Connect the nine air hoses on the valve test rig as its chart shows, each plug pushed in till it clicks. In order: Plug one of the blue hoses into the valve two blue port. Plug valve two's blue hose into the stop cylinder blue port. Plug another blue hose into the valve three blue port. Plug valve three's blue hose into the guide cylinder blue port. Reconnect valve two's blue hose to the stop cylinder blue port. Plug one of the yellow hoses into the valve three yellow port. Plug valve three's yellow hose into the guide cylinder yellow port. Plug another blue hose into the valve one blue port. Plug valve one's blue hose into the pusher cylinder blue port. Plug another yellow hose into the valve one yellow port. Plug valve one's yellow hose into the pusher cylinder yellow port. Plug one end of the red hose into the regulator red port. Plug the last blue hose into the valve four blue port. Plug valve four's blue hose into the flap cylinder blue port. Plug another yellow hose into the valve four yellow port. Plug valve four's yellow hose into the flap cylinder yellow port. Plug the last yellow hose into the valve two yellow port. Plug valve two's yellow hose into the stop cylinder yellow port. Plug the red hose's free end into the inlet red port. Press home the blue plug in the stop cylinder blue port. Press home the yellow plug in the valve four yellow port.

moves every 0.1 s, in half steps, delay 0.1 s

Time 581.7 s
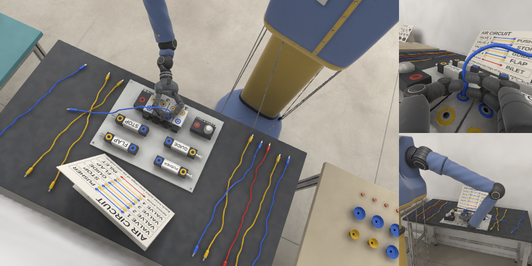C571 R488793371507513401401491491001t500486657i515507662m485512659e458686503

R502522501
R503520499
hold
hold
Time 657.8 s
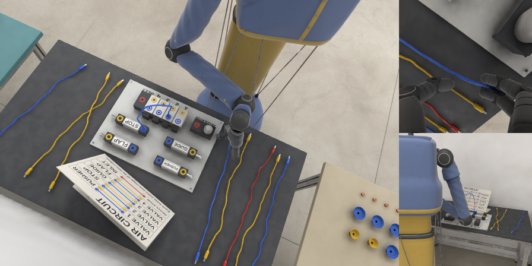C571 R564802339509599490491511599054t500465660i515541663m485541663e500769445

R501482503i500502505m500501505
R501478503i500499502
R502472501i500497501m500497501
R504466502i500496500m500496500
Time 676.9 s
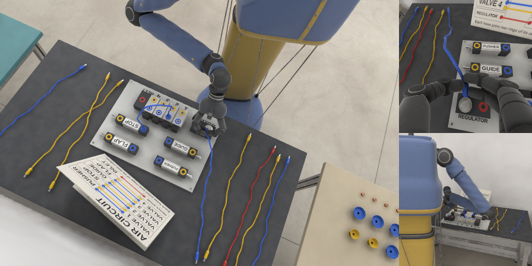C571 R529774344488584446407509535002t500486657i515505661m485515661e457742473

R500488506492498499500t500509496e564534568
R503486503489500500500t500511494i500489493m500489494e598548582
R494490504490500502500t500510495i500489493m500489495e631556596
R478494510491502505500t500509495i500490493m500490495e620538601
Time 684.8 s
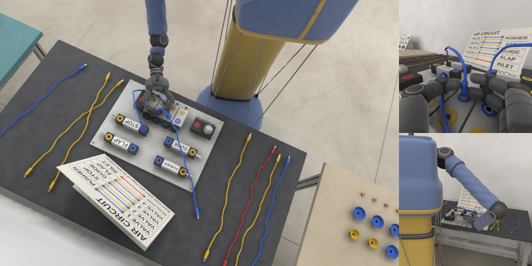C571 R478793376508509401400500492013t500481660i515516661m485515660e466707542

Ri500495500m500500499
Ri500495500
Ri500495500
Ri500495500
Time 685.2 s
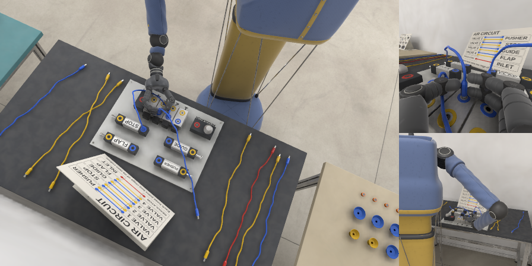C571 R478793375508509401400499492011t500479659i515510660m485515660e466707541

Ri500495500
Ri500494500
Rt500505498i500497498m500498499
Rt500512495i500492495m500493497
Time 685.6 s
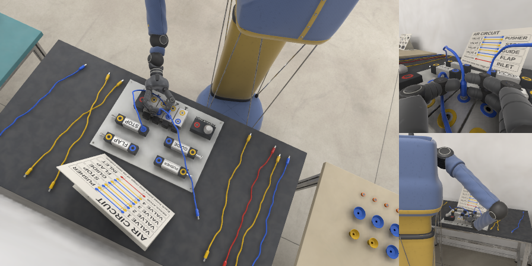C571 R478793375508509401400500492010t500478659i515507661m485515660e466707542

Rt500519490i500488491m500488494
Rt500519489i500485490m500487493
Rt500518490
Ri500485491
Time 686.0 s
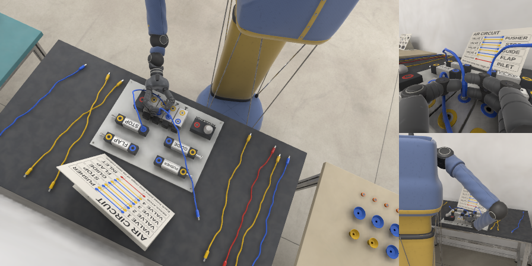C571 R478793375508509401400500492005t500482658i515507660m485513659e466707541

R501502498500500500500m500487494
hold
Rt500518490
hold
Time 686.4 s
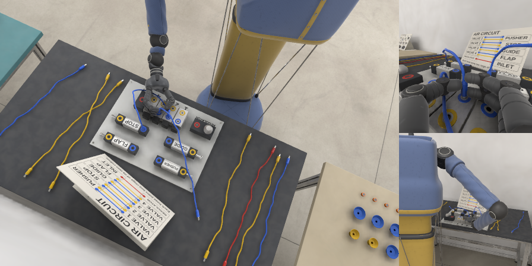C571 R478793375508509401400500492005t500483658i515507660m485513659e466707541

hold
R500500496
R500504496
R501510498
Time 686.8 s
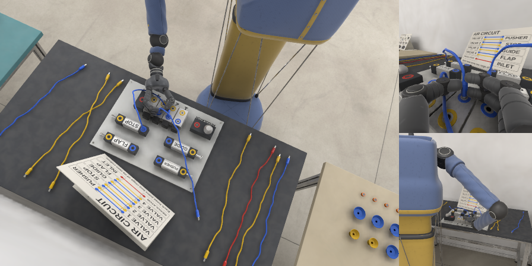C571 R478793375508509401400500492005t500483658i515507661m485513659e466707541

R501516498
R501522498
R501522498
R501522498
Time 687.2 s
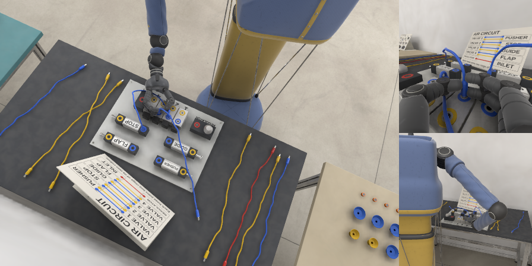C571 R478794375508508401400500492005t500483658i515508661m485513659e467708541

hold
hold
R501516498
R501506498
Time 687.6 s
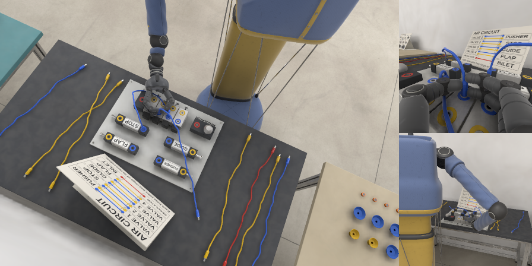C571 R478794375508509401400500492004t500483658i515508661m485513659e467708541

R501500498
R501496498
hold
R502496496e497502497
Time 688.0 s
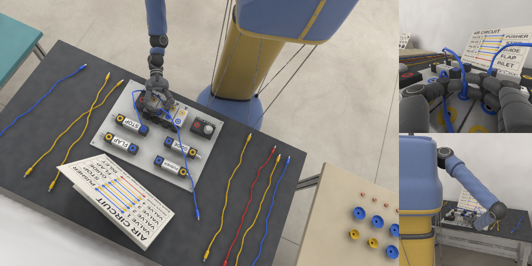C571 R478794375508509401400500492004t500483658i515507661m485513659e467707541

Re495500496
R502496496
hold
hold
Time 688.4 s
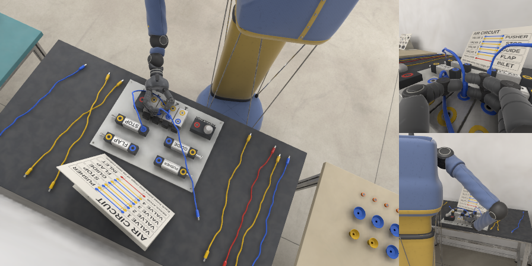C571 R478794375508509401400500492004t500483658i515507661m485513659e466707541

R502502496
R502508496
R501514498
R501520498
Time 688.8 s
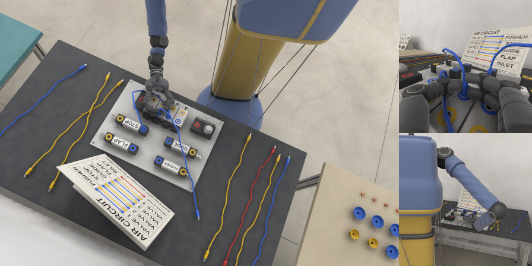C571 R478794375508508401400500492004t500483658i515508661m485513659e467708541

R501522498
R501524498
R501524498
hold
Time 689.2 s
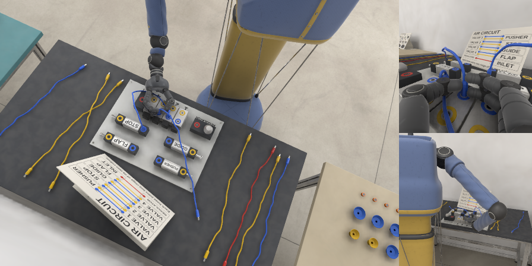C571 R478795375508509401400499492004t500483658i515508661m485513659e466708540

R501518498
R501512498
R501506498
R501500498
